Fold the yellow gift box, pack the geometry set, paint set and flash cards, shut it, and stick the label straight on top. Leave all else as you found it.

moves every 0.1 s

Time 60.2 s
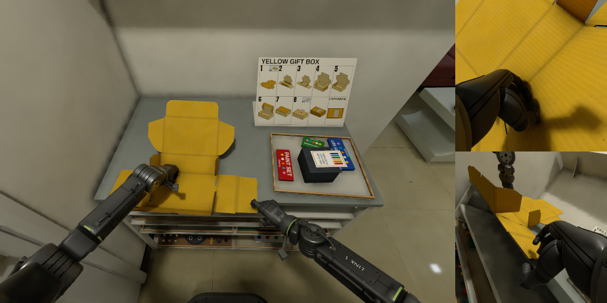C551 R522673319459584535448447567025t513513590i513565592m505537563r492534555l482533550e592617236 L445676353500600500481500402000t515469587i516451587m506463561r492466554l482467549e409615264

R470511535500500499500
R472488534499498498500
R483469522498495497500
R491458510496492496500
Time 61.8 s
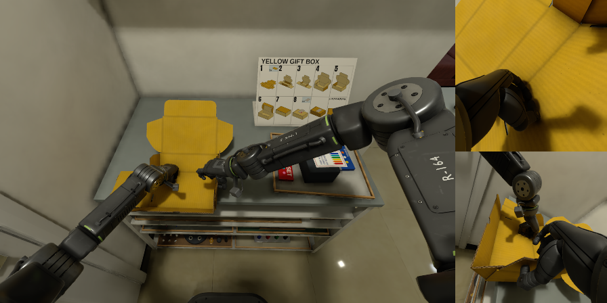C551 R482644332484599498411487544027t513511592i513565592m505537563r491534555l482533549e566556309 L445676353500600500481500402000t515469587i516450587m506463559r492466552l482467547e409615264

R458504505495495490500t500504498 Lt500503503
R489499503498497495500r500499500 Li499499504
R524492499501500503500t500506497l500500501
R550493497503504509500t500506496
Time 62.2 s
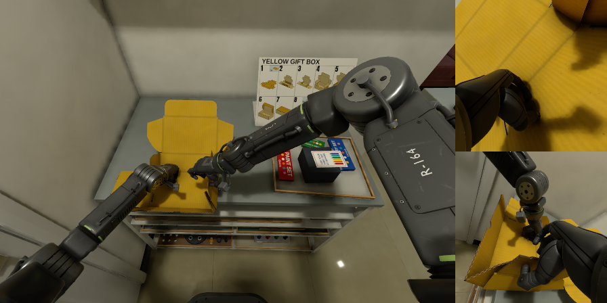C551 R478644332491599496409493541026t513512591i513565592m505537563r491534556l482532550e553549311 L446676353501600500481500402000t515469587i516451587m506463559r492466552l482467547e411615264

R559500494505507513500r500498499 Lm500500499
R556509492505509514500t502503497
R551515490506509514500 Li499498504
R545521489506510513500t503500499 Lt500503503
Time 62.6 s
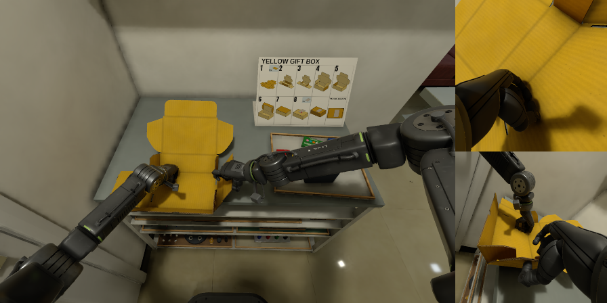C551 R497645330474596505416475548021t513517588i513565592m505537563r491533556l482532551e582563302 L445676352500600500481500402000t515469587i516451587m506463558r492466552l482467547e409615264

R539522484506510511500t502499500 Li499497504m500500501
R528515468506511508500t502498500e546549446 Lt500503504r500500501
R515503454505512506500t501498500r501500499 Lt500504504m500500502l500500501
R498495457503515503500t501497501
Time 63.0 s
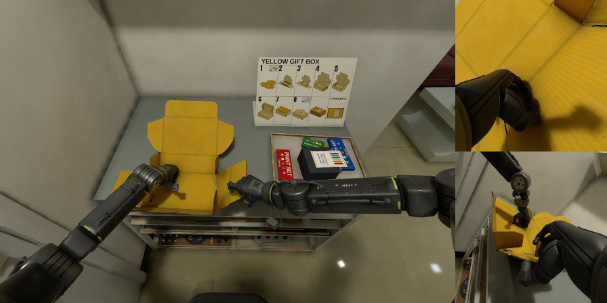C551 R505650322467593514423465554022t515516589i513565592m505537563r492533555l482532551e599580285 L445676352500600500481500402000t515469587i516451587m506463559r492466552l482467547e409615264

R484494470499518501500t499497501r500501500 Lr500500501
R474496485496521499500t499498501 Lm500500501
R469498493495522498500
R468498497495523497500e465523515
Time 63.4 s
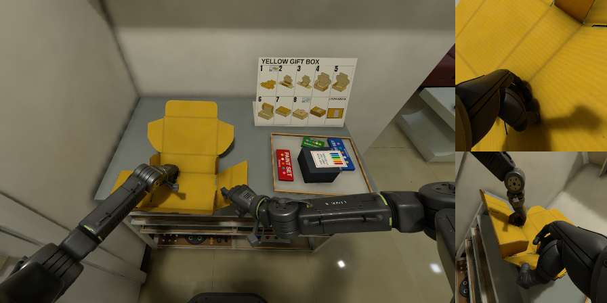C551 R498648315471594519440467573025t514513590i513565592m505537563r492533555l482533551e596588283 L445676353500600500481500402000t515469587i516451587m506463560r492466553l482467548e409615264

R466499497495522497500t499500501e459524516
R460506495496517498500e453527514
R452513493499512499500t499500500e447531510
R444520491e442533505
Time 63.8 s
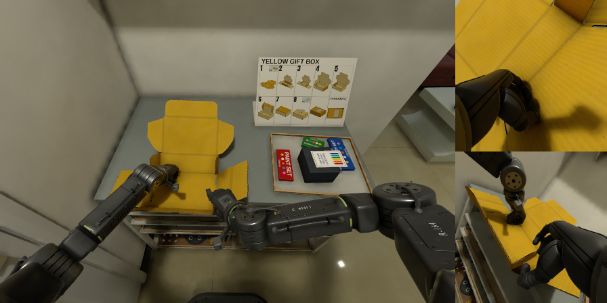C551 R487649314477595520453471584025t513513591i513565592m505537563r492533555l482533551e581597288 L445676353500600500481500402000t515469587i516451587m506463560r492466553l482467548e409615264

R443525492503503500500e441530500
R456534503e453524496
R474540516501500499500e467515496
R490530527496499497500e481500505 Ll500500501
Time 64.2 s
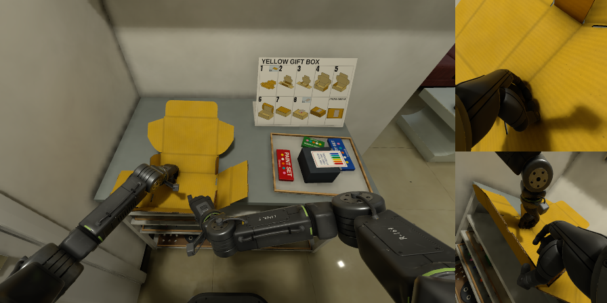C551 R471660314478595522456470584025t513513590i513565592m505537563r492533555l482533551e565605288 L446676353500600500481500402000t515469587i516451587m506463560r492466553l482467548e410615264

R498512531491499495500e489486516
R501498531489498494500
R501494526489499494500
R500495513492499495500
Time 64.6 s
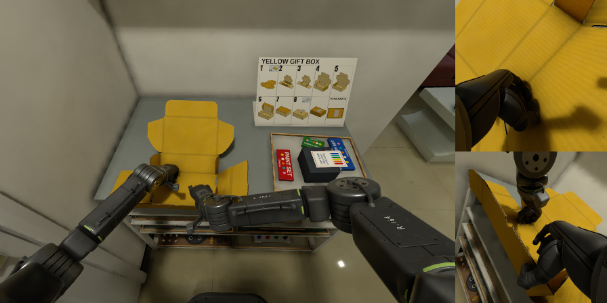C551 R471662324484598511453483586025t513513590i513565592m505537563r492533555l482533551e561600293 L446676353500600500481500402000t515469587i516451587m506463560r492466553l482467549e410615264

R500496499
R502492486500500500500 Lr500500501
R506487479503500502500 Lm500500501
R514479477505501503500e523500494
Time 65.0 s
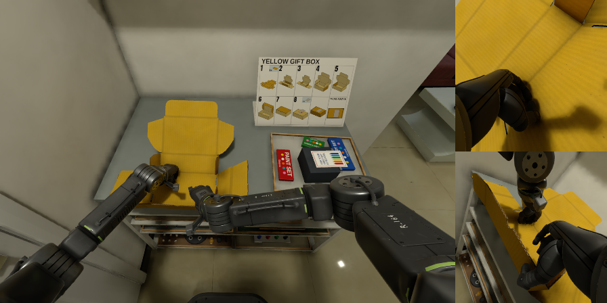C551 R472660321485598510452484586025t513513590i513565592m505537563r492533555l482533551e563599294 L446676353500600500481500402000t515469587i516451587m506463560r492466554l482467549e410615264

R523473478506502504500e531496494
R535472484506503505500
R541476489505504505500
R533485495
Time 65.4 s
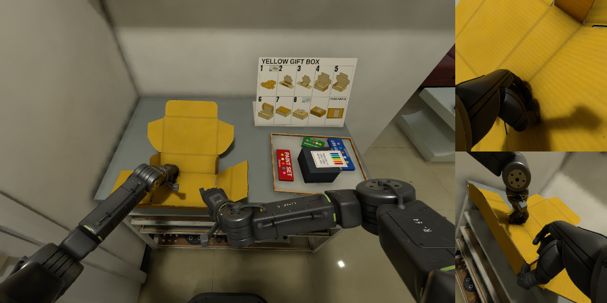C551 R481651315480597517456476586025t513513590i513565592m505537563r492533555l482533551e575598291 L446676353500600500481500402000t515469587i516451587m506463561r492466554l482467549e410615264

R518493498
R506499500
hold
hold
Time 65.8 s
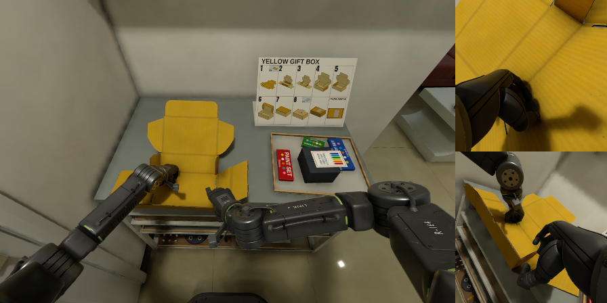C551 R486649314479596518457474587025t513513590i513565592m505537563r492533555l482533551e579597289 L445676353500600500481500402000t515469587i516451587m506463561r492466554l482467549e410615264

hold
Rt500500501i500501501
Rt501497506i500506507m500501509r500499504
Rt502489512i501515512m499511528r499501521l501498511
Rt501481512i502519511m498537540r498523542l499508531
Rt500480507i504514506m499548532r498552541l494535539
